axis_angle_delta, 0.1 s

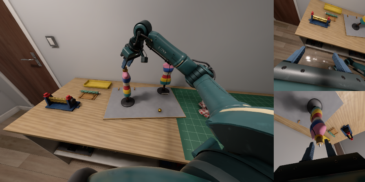R 589 -224 317, 50 21 -84, -40 92 -1, 35. L 443 446 313, 52 -36 -78, -56 -83 1, 92. Base. Head -28 38. Camera 107 -40 525, 70 -37 -61, -47 -89 0

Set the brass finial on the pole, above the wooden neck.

right position: -2.5 -1.4 1.8; rotation: -0.40 0.33 0.85 3.0; gripper: 4.1
left position: -0.1 0.0 0.0; rotation: 0.38 -0.68 0.62 0.1
base: 0.0 0.0 0.0
